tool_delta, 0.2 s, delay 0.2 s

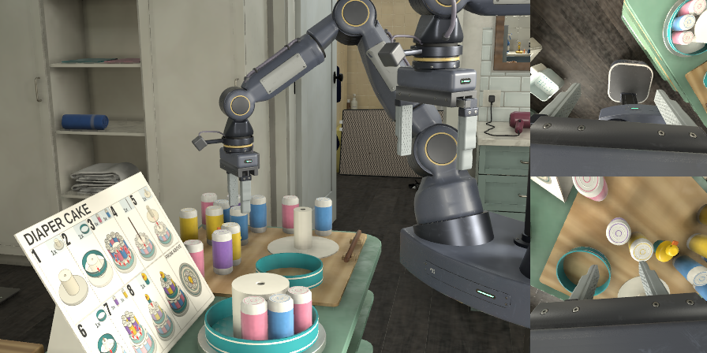R -66 412 1488, 0 100 0, -41 0 91, 59. L 234 200 969, 0 100 0, -50 0 87, 110. Base. Camera 576, 0 23 97, 100 2 0

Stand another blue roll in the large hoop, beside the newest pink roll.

R465598499500500514500 L500500500500500500500 B500500500
